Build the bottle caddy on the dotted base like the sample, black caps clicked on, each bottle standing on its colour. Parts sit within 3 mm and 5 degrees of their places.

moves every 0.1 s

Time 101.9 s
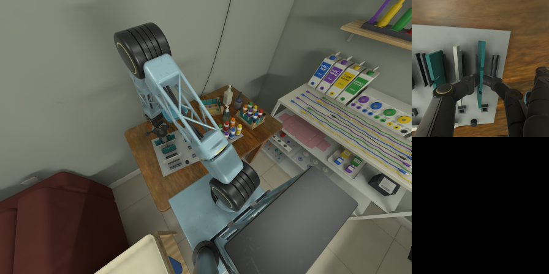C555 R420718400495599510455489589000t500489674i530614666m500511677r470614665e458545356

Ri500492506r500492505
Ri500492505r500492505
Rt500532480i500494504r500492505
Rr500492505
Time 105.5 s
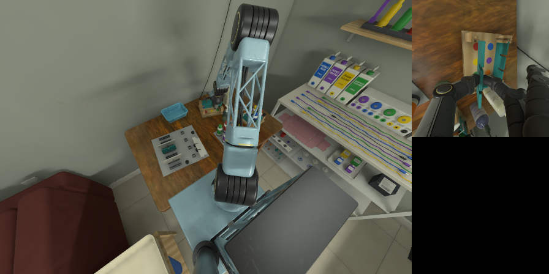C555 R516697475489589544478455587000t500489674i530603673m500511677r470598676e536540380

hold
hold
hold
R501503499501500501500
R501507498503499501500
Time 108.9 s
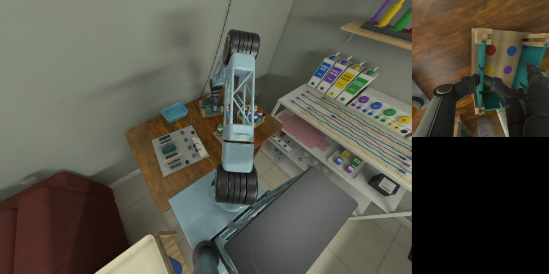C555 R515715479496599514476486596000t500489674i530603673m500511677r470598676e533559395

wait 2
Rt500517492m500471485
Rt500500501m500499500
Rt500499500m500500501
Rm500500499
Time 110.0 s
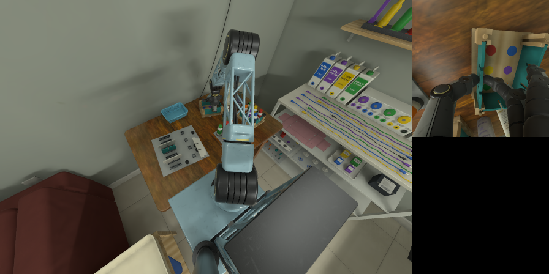C555 R515715478496599514476486596007t500485674i530603673m500515677r470598676e533559395

Ri500508495m500501501r500510494
R500495500t500497501i500514490m500501501r500515491
R500487500i500514490m500501501r500516490
R497480496t500498501i500509493r500515490
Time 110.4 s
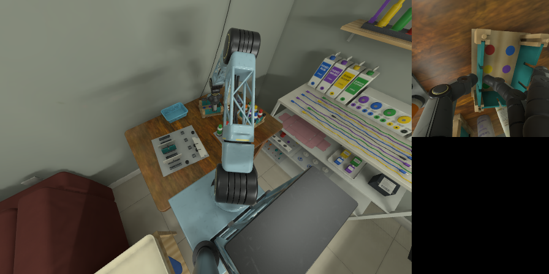C555 R515712479496599514476485596011t500482675i530615665m500517678r470613666e533558394

R492479490500499500500r500512491
R483482479t500499501i500505496r500508493
R473485469499498500500i500505496
R465488459499497500500i500505496r500503497
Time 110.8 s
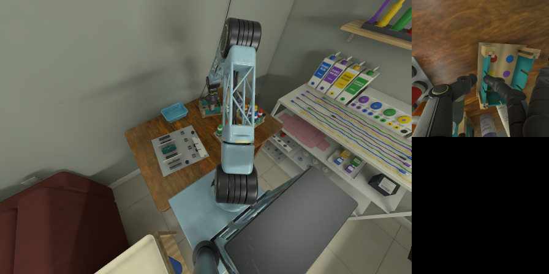C555 R507705469496599514474486595012t500481676i530621660m500517678r470623658e529550388

R461491455499497499500i500504496
R461493454499497499500
R460495454499497500500
R460496454499497500500
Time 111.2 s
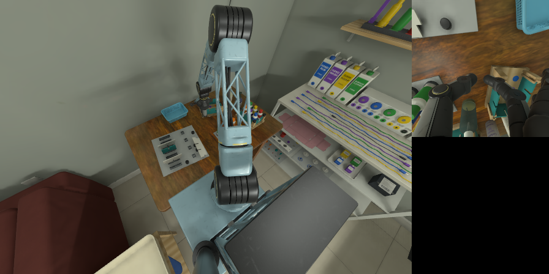C555 R492703451496599513470486594012t500481676i530624657m500517678r470624657e518540380

R460497454499497500500
R460497454499497500500
R460498454499497500500
R461499454499497500500
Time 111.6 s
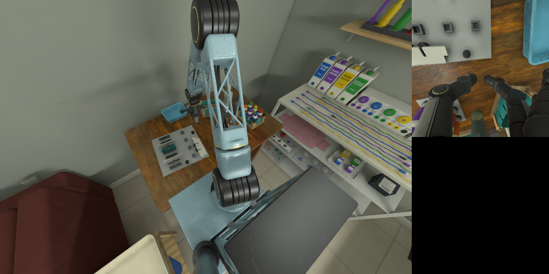C555 R475702432495599513466486593012t500481676i530625657m500517678r470624657e506534372

R460500454499497499500
R460501454499497499500
R460501454499497500500e471493480
R461502454499497500500
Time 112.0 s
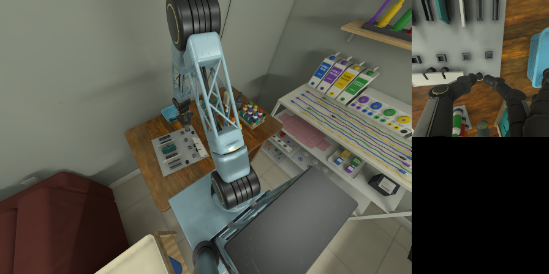C555 R460702414495599512462487592012t500481676i530625657m500517678r470624657e492530364

R461503454499497500500
R460504454499497500500
R460505454499497500500
R463506456499497500500
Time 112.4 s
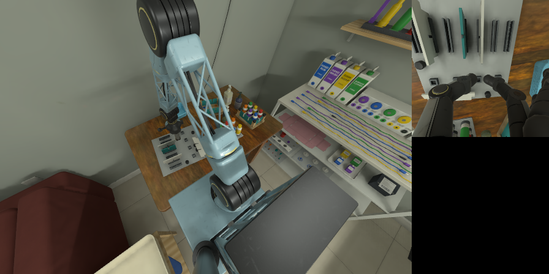C555 R444704395495599511458488590012t500481676i530625657m500517678r470624657e479529354

R465508459499497500500
R470509465
R475510472500498500500
R483510480
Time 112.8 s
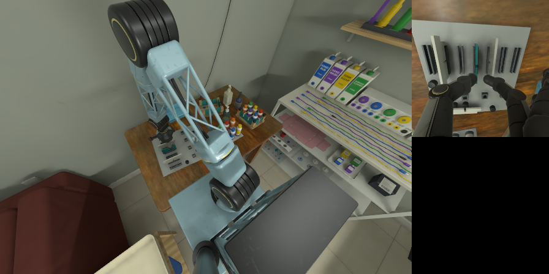C555 R432708381495599510456489589012t500481676i530625657m500517678r470624657e466530346

R490510488
R495507494
R498504498
hold
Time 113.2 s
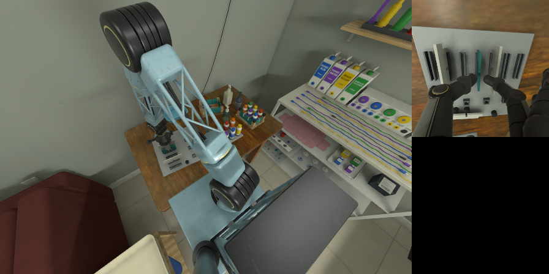C555 R430710379495599510456489589012t500481676i530625657m500517678r470624657e462532345

hold
hold
R501505500
R501511500
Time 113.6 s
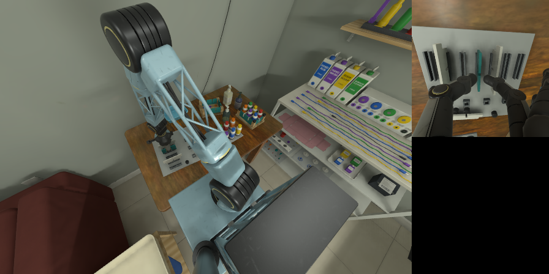C555 R431711379495599510456489589012t500481676i530625657m500517678r470625657e461533345

R500516500
R499515501
R500512500
R501508500
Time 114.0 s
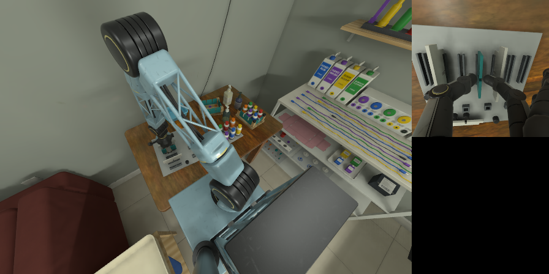C555 R431717379495599510455489589012t500481676i530625657m500517678r470625657e458537347

R501504500
hold
hold
R500500500t500502500m500499500
Rt500505500m500495500
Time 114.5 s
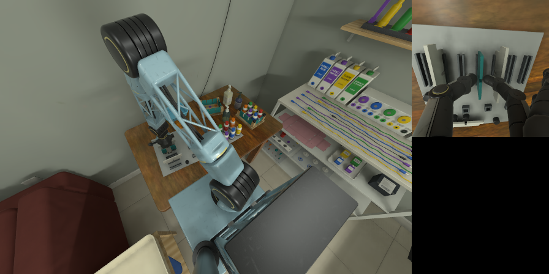C555 R431718379495599510456489589011t500482676i530625657m500516678r470625657e457538348

hold
Rt500505500m500495500
Rt500505500m500495500
Rt500501500m500499500
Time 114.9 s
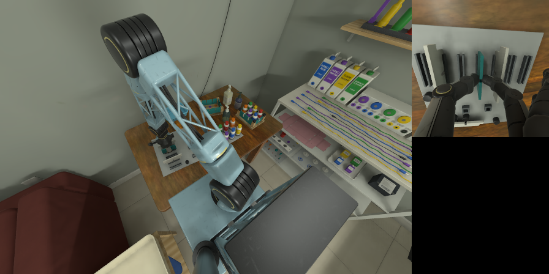C555 R431718379495599510456489589002t500486676i530625657m500512679r470625657e457538348

Rt500513494i500497503m500479490r500497503
Rt500525485i500493506m500460474r500493506
Rt500534478i500493506m500450462r500493506
Ri500492506r500492506
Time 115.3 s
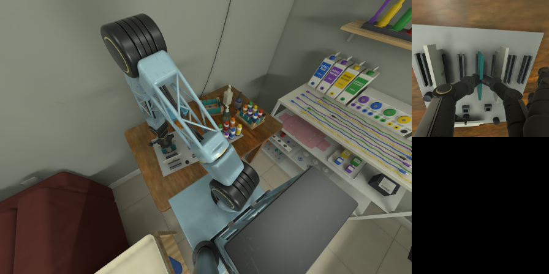C555 R431718379495599510456489589000t500489674i530618662m500510677r470618662e457538348

Ri500492506r500492506
Ri500492506r500492506
Ri500492505r500492505
Ri500492505r500492505
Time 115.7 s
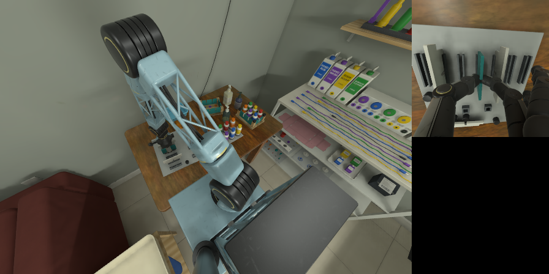C555 R431718379495599510455489589000t500489674i530608669m500510677r470608670e457538348

R500495500i500492505r500492505
R500485500t500532480i500492505r500492505
R505476504500498500500
R513470510501495500500
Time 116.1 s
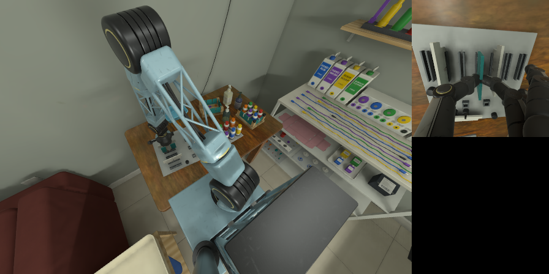C555 R432711380495599510454488588000t500489674i530600675m500510677r470600675e461534346

R523471520501491501500
R531474529502487502500e546480512
R536478535503486502500e547485516
R534483535503486502500e544489516
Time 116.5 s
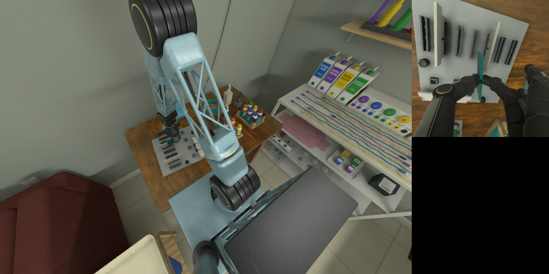C555 R444701392490599513440484578000t500489674i530599675m500510677r470599675e477526350

R531486533502487502500e542492517
R529489532502488502500e541496518
R527490531502488503500e541497518
R525491531502488503500e541499517
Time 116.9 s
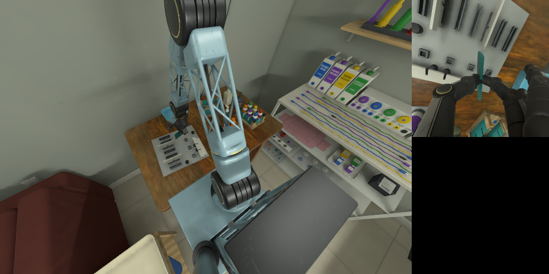C555 R455697404485598513428480566000t500489674i530599675m500510677r470599675e494524357

R524492532502488503500
R524492532502488502500e542503517
R525493532502488503500e541504515
R524493535502488503500e541506515
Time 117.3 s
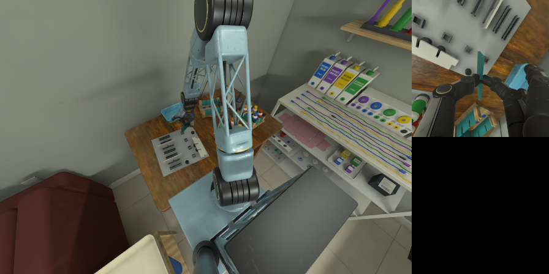C555 R464694418479597513419475552000t500489674i530599675m500510677r470599675e510525363

R525494538502487503500e543510517
R527493543502485504500e543511518
R529494547502484505500e541515519
R529494551502482505500e543520521
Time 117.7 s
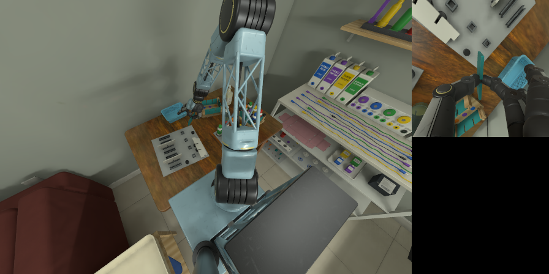C555 R475691435472595511411470534000t500489674i530599675m500510677r470599675e527529370

R528495554502482505500e546526523
R528496555501482505500e546531525
R526498556501482505500e542536527
R524499557501482505500e537540528
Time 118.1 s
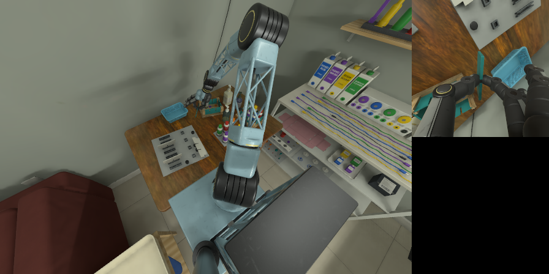C555 R485689457464593503407464509000t500489674i530599675m500510677r470599675e544541380

R522501558501482506500e530545530
R520503556500483506500e523550531
R517507553500484505500e516552530
R513510548500486504500
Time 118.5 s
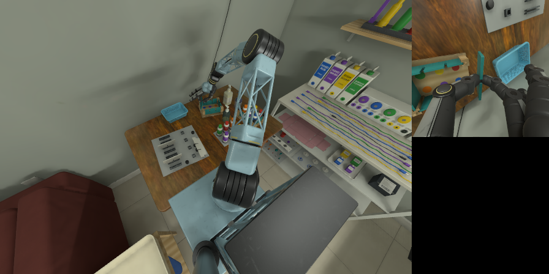C555 R493691479458590493411457487000t500489674i530599675m500510677r470599675e553560392

R509512539500489503500
R506514528500493502500
R502513516501496501500
R501510507
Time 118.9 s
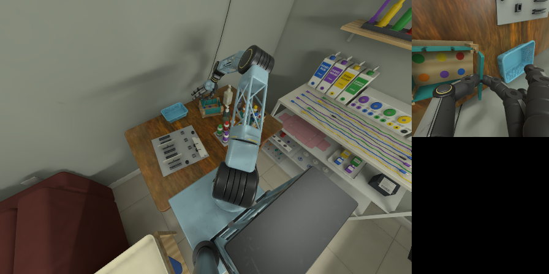C555 R496696489456589489413455479000t500489674i530599675m500510677r470599675e554576400

R499505502
hold
hold
hold
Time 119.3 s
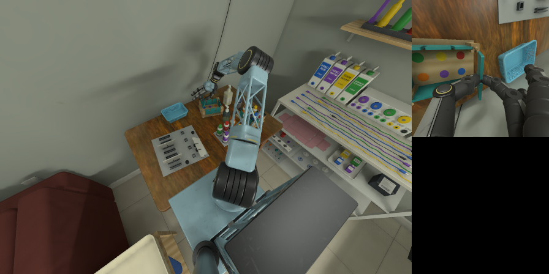C555 R496697489456589489413455479000t500489674i530599675m500510677r470599675e554577400

hold
R500503500500499501500i500499500m500450462r500500499
R501506501500499502500
R501508501500499502500i500499500r500499500
R501507500i500498501r500496502
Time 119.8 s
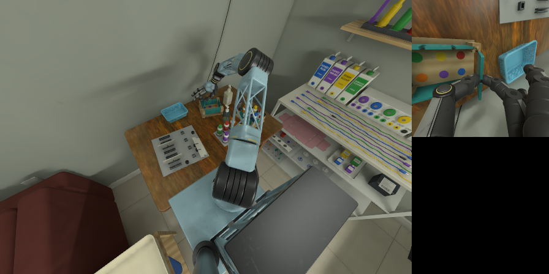C555 R496699490455588489414453478000t500489674i530598675m500510677r470598675e555580401

R500506499
R501505500t500532481i500497501r500497501
R502504501
R501502500501500499500
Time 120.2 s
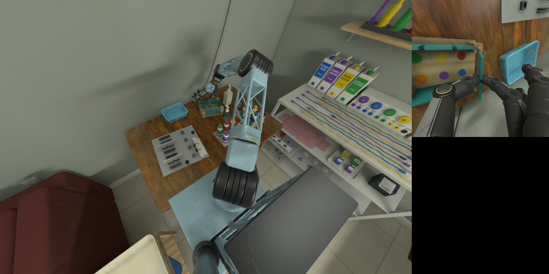C555 R496701490454588489415453478000t500489674i530595676m500510677r470594676e555581401

R498500499502500495500
R495498498503500490500
R491498498503500486500
R490499498504500484500
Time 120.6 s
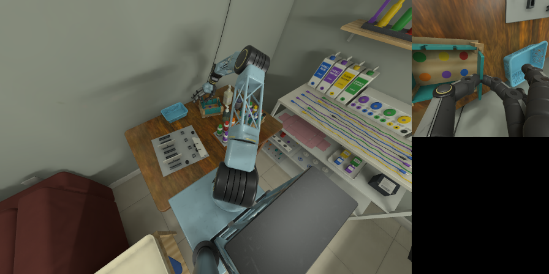C555 R495701489465593492410464476000t500489674i530594676m500510677r470594676e548576401

R490500498504500484500
R492500498504500485500
R494500498503500488500
R496500499502500492500
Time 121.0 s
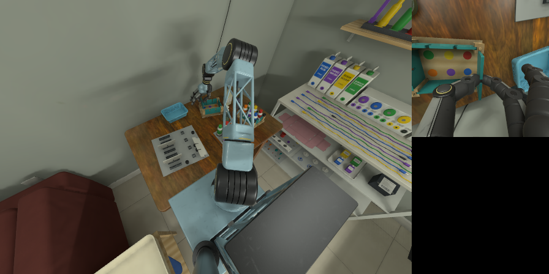C555 R492702489483599497405483475000t500489674i530594676m500510677r470594676e533569400

hold
hold
hold
hold
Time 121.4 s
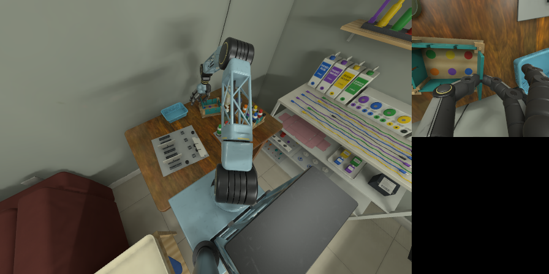C555 R491702489486599497404486475000t500489674i530594676m500510677r470594676e531568399

R499507500
R499514500
R500520500
R500520500
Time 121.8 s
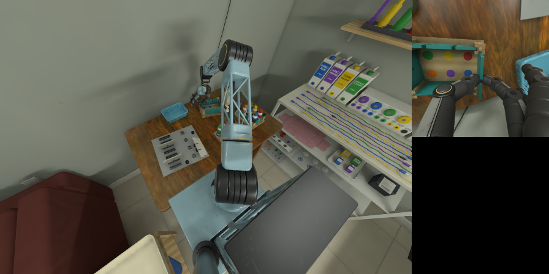C555 R491706489486599497404486475000t500489674i530594676m500510677r470594676e531571401

R500521499
R500519500
R500515500
R500510500
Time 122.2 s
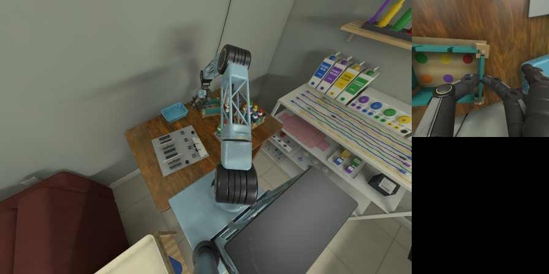C555 R491714489486599497404486475000t500489674i530594676m500510677r470594676e530576403

R500505500
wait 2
Rt500517492m500471484
Rt500499500m500499500
Rm500500501
Rm500500499
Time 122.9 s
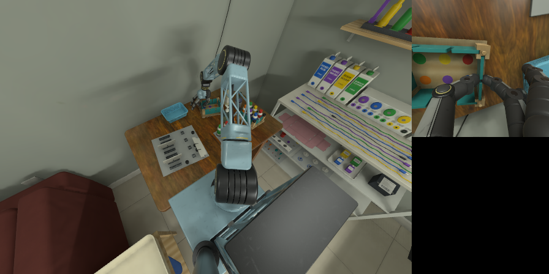C555 R491715489486599497404486475001t500487675i530594676m500512678r470594676e530576403

Rt500500499m500500499
Rt500499500
Rt500496500m500502500
Rt500496500m500502499
Rm500502499
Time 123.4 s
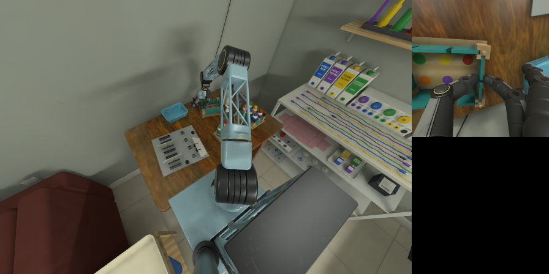C555 R491715489486599497404486475006t500484675i530594676m500514677r470594676e530576403

Ri500511494m500502500r500511494
R499495500t500499501i500519489m500502501r500517491
R499486500t500498501i500520488m500502501r500517490
R499477495500500499500t500494501i500518488m500505501r500515490
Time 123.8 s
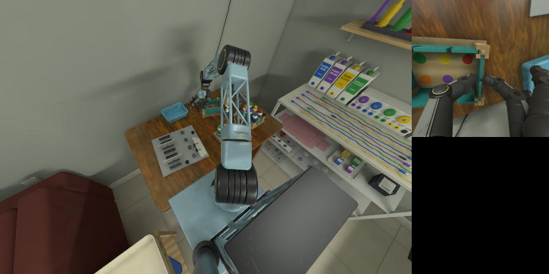C555 R491713488486599497404486475011t500482675i530611667m500516678r470609668e530575403

R500473486t500491500i500512491m500509500r500513491
R498475472500499498500t500489500i500508494m500511500r500509493
R497480457501498497500t500488500m500512500r500506495
R496487446501497497500t500488500i500502498m500512500
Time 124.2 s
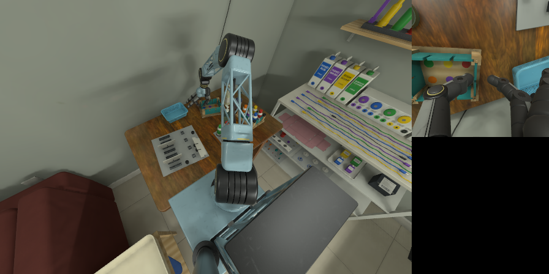C555 R490704479489599498404489474033t500471676i530624657m500527678r470622659e529561396

R496493442500497497500t500490500m500509500r500503498
R497497443500497496500i500501499
R497500443500497496500i500503498
R496501442500497496500i500505496m500501500
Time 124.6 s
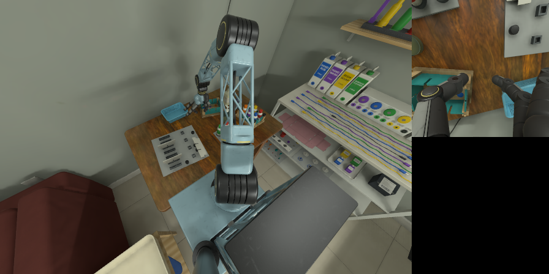C555 R489702456494600500405494470050t500462676i530623659m500536678r470625657e526546386

R496503442500498496500i500502498
R496505442500498496500
R496506442500497497500
R496507443500497497500i500502498
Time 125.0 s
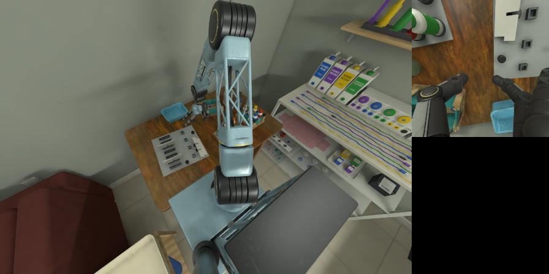C555 R488704432498600501406499466051t500462676i530623659m500536678r470625657e518537377

R497508443500497496500
R496510443500498496500
R495511444501498496500
R496513447501498497500
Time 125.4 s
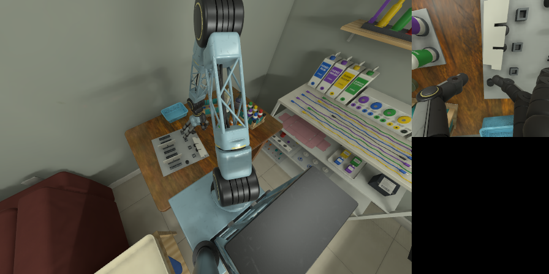C555 R487708410503600502407504464051t500461676i530623659m500536678r470625657e506532370

R496514452500497497500
R498514459500498497500
R499514468
R498513478500499498500
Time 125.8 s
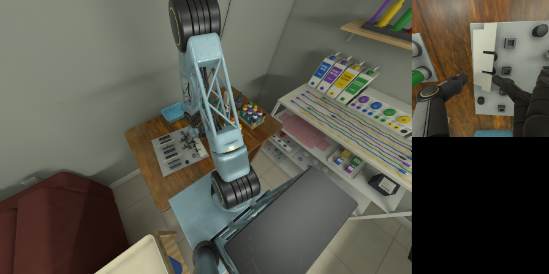C555 R486713393506600503408507461051t500461676i530623659m500536678r470625657e492532366

R499512488500499499500
R499509495
hold
hold
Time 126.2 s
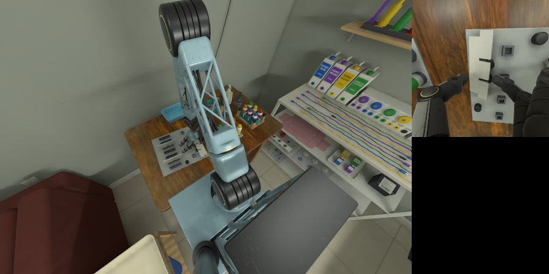C555 R485717389507600503409508460051t500461676i530623659m500536678r470625657e486535366

hold
R501507501
R501514501500499500500
R501519501
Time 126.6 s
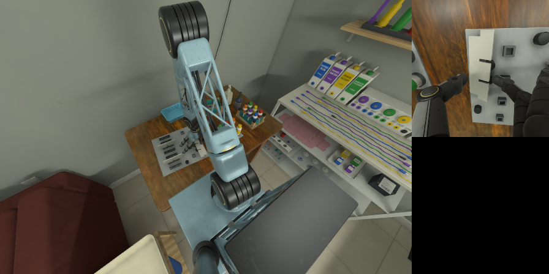C555 R486720389507600503409508460051t500461676i530623659m500536678r470625657e485537368

R501518501
R502515501
R502511501
R502506500
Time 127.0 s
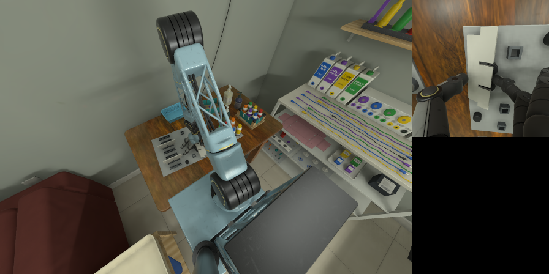C555 R486726390507600503409508460051t500461676i530623659m500536678r470625657e481542372

R501502500
hold
hold
R500500500
R500501500
